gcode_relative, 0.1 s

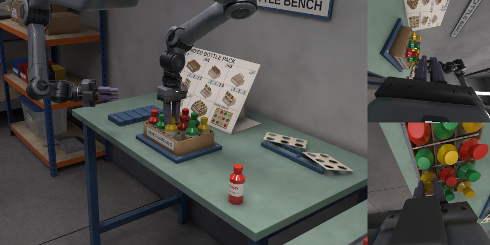R 292 -2 124, 0 0 -100, 100 0 0, 25. L 200 236 170, 82 -57 0, 0 0 100, 14. Base. Camera -601 -1205 704, 58 73 -37, 79 -61 3

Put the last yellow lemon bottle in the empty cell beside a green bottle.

T1 G91 G1 X0.2 Y-0.1 Z-0.7 A0.0 B0.0 C0.0 S39.8
